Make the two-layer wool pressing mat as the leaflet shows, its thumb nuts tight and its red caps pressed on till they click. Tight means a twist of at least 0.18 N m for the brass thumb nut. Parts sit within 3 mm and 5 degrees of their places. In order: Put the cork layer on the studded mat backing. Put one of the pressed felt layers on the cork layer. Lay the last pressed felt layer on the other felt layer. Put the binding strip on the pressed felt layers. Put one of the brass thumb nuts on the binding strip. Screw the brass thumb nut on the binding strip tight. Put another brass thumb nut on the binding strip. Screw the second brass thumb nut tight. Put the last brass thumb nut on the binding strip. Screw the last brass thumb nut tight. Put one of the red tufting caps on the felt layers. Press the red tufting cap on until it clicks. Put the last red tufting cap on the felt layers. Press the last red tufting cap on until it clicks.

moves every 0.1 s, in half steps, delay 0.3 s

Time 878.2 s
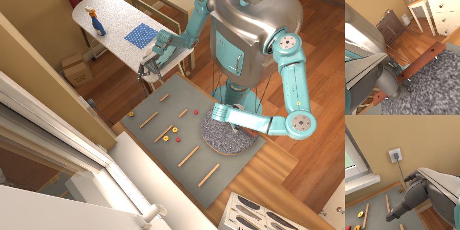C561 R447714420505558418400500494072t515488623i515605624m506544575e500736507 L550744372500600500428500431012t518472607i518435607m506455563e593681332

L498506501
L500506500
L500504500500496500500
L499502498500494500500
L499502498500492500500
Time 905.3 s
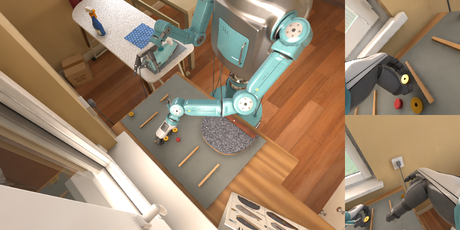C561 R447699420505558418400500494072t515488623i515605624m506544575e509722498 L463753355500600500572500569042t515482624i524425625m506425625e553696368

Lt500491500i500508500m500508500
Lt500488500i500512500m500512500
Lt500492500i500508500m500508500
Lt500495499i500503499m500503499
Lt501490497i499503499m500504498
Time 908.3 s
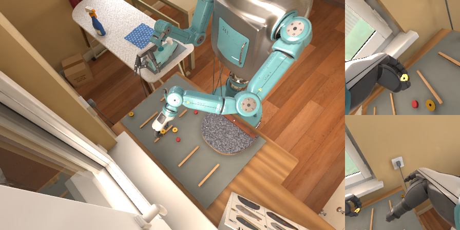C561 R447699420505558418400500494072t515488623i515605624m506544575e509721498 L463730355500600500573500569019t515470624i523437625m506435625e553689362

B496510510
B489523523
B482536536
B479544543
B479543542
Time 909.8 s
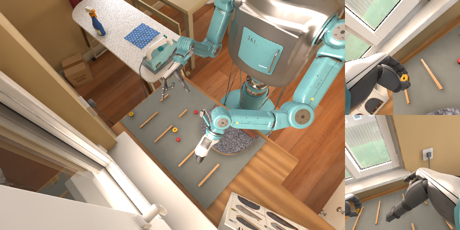C561 R481699386519558420403500477072t515488623i515605624m506544575e529721473 L508730325500600500560500580019t515470624i523437625m506435625e596689346

hold
hold
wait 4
R513510501501498502500e497502519 L515500509500498504500
R529522500501496502500e496504539 L534502518499498507500
R554538502503492503500e493506562 L562504527500494511500
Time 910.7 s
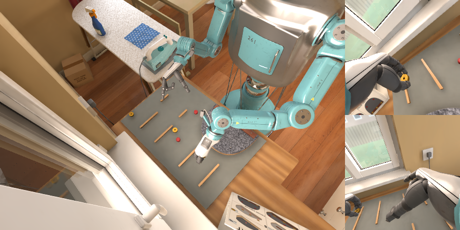C561 R481699386519558420403500477072t515488623i515605624m506544575e530721473 L508730325500600500560500580019t515470624i523437625m506435625e596689346

R572550500504490505500e495504572 L583504537499492513500
R586562501506488504500e515506563 L596506547501488513500t500487496i499506499m501508497
R590564501506486504500 L601506549504486509500t500485495i499507498
R592566500508484503500 L602508551505482502500t501483495m500509497
R592566500509484500500e535504535 L601508549505478498500
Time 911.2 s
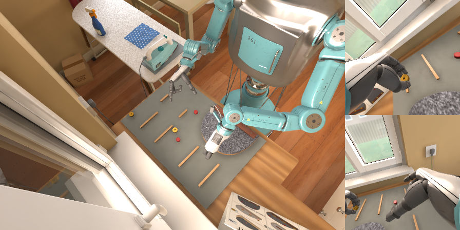C561 R491707386521560423404498472072t515488623i515605624m506544575e529722485 L519731330492600499556505582019t515470624i523437625m506435625e610695344

R590564501510484498500e517500534 L599506550506472493500m499510496
R586562501510484498500e519500527 L596506549504468489500
R581560501511486495500e526502515 L591506547503466488500
R574556499511486495500 L579506544503468488500e511506506
R555540500509490496500 L550508537500476491500e487452456
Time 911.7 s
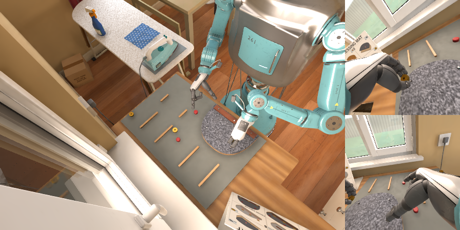C561 R516724386530566431409499460072t515488623i515605624m506544575e538724495 L546732343489599501541504591019t514470624i523437625m506434625e630702345

R535526500505494498500 L536512521499482492500e470408424
R524518500505496496500 L534514507500482491500e470414434
R518514501 L528514503501486493500e480448465
R511508500502498499500e489500500 L517514503500492496500e489476485
L507510501t502486496i499505499m500508497
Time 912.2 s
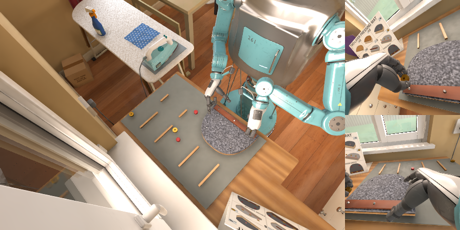C561 R533736387538570439413505451072t515488623i515605624m506544575e544724498 L563734353496600499518501598019t514470624i523437625m506435625e631695340

R500502500 L500506500t501489497i500504499m500507497
hold
hold
hold
hold
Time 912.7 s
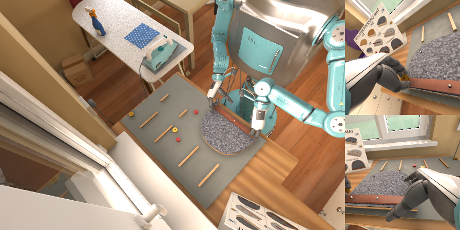C561 R536739387540570441414507450072t515488623i515605624m506544575e543724498 L568737354500600499511501599019t515470624i523437625m506435625e629688335

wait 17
Lt502489497m500507498
hold
hold
hold
hold
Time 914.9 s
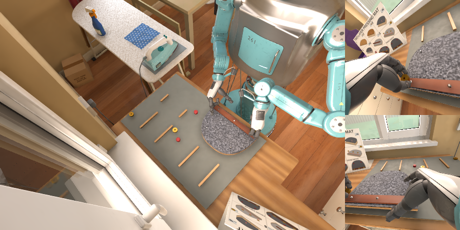C561 R536739387540570441414507450072t515488623i515605624m506544575e543724498 L567737354500600500511500599019t516470624i524437625m506435625e628688335

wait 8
Lt499489497
hold
hold
hold
hold
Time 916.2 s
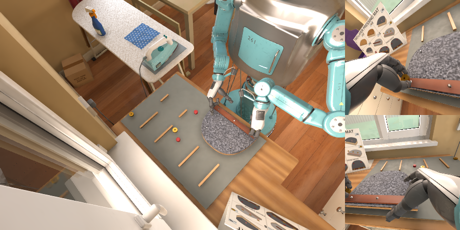C561 R536739387540570441414507450072t515488623i515605624m506544575e543724498 L567737354500600500511500599019t516470624i524437625m506435625e628688335

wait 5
Lt501489497i498505498
hold
hold
hold
hold
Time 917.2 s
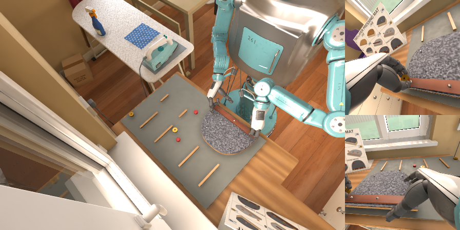C561 R536739387540570441414507450072t515488623i515605624m506544575e543724498 L567737354500600500511500599019t515470624i523437625m506435625e628688335

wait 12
Lt499489497i500505499m500507497
hold
hold
hold
hold
hold
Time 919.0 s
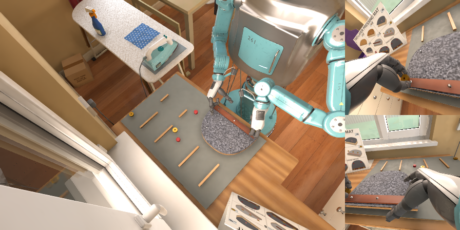C561 R536739387540570441414507450072t515488623i515605624m506544575e543724498 L567737354500600500511500599019t515470624i524437625m506435625e628688335

hold
hold
hold
hold
Lt501489497
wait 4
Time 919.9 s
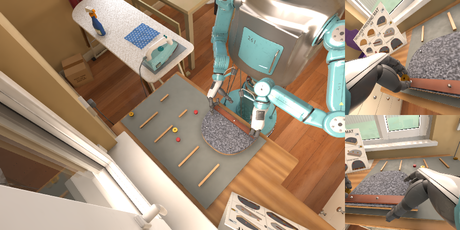C561 R536739387540570441414507450072t515488623i515605624m506544575e543724498 L567737354500600500511500599019t515470624i524437625m507435625e628688335

R500504500 L500502500
R500510500 L500508500
R501518502 L501512502
R501522502 L501514502
R502520499 L501512502
R502518499 L500510500
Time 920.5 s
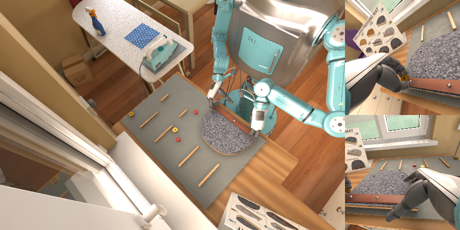C561 R536740387540570441414507450072t515488623i515605624m506544575e543724498 L568738354500600500511500599019t515470624i524437625m507435625e628689335

R500514500 L500508500
R500510500 L500506500
R500506500 L500504500
R500504500 L499504498
R500504500 L501504497
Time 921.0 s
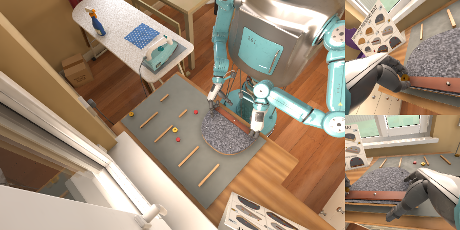C561 R536745387540570441414507450072t515488623i515605624m506544575e544724499 L568741354500600500511500599019t515470624i524437625m507435625e629690336

R500504500 L502504499
R500506500 L503502501
R500506500 L502502504t502488496
R500506500 L499502503
R500508500i499500500 Lt501486496i499507498m499508497
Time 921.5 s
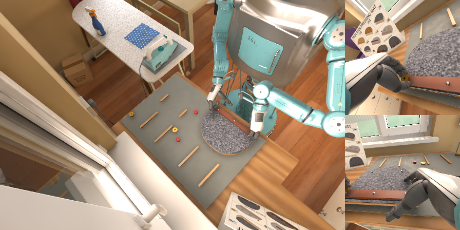C561 R536746387540570441414507450072t515488623i516606624m506544575e544724500 L568742354500600500511500599019t515470624i524437625m507435625e629690336

R500510500 Lt501485496i498508498m499509497
R500510500 L500502500t501487496i499507498
Ri498500500 Lt500490497i499505498m500507497
Lt500489497i499506498
Ri497500500
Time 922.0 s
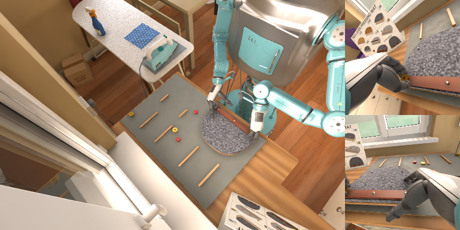C561 R536746387540570440414506450072t515488623i517606624m506544575e545724500 L568742354500600499511501599019t516470624i523437625m506435625e629690336

Lt500489497i499505499m500506498
Ri496500499 Lt500488497m500507498
L499502498500508500500t501485496i499507498m500508497
L500502500500522500500t501483495i499508498m500509497
Ri496499500 L500504500500548500500e535466480
Ri496498500 L500504500502580499500
L501502497501600497500i499508497
Ri496497500 L502502499500608500500
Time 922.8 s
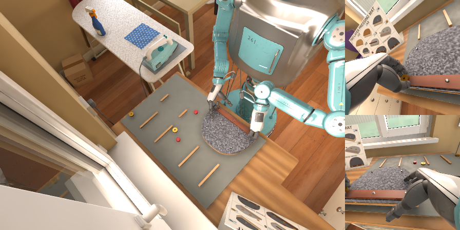C561 R536746387539570440414505450072t515488623i516607623m506544575e545724500 L568742354500600499518501598019t516470624i524437625m506435625e631689336

Ri496496501 L502504499500610500500e580428488
R501510502i496494501 L502504499502610499500
Ri496492502 L502504499502602499500
Ri496491502 L504504498503590501500
Ri496489502 L502504499502582499500
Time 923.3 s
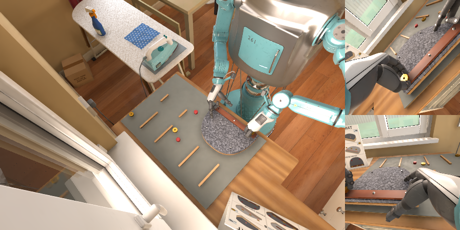C561 R536746387539570440414505449072t515488623i516607623m506544575e545724500 L568743354500600499586500551018t516470624i524438624m506436625e649673330

Ri496488503 L502502499502570499500e470448483
Ri496487503 L500502500501558502500e454442481
Ri496486503 L501504497500550500500e454454486
L500504496499548498500e468482492
Ri497487502 L500504496499554498500e484516498
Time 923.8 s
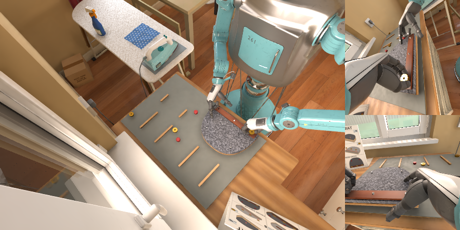C561 R535746386539570440414505450071t515488623i516604624m506544575e545724500 L568742354501600500597499474018t516470624i524438624m506435625e651660327

L501504497500568500500
L501502497502580499500
L499502498502590499500
Ri496490501 L499502498502600499500
L499502498500606500500
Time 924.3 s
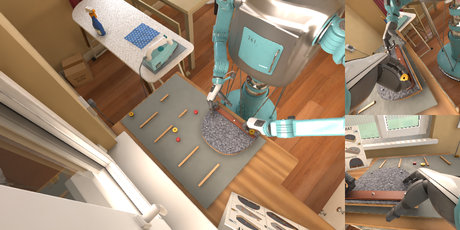C561 R535746387538570440414504450069t515488623i516599625m506544575e545724500 L568742354500600499573499431018t516470624i524437624m506435625e644657326

L497502499499610498500t499484495e402510507
L497502499499610498500
L497502499499610498500e404500517
L497502499499608498500
L497502499499608498500e418494523
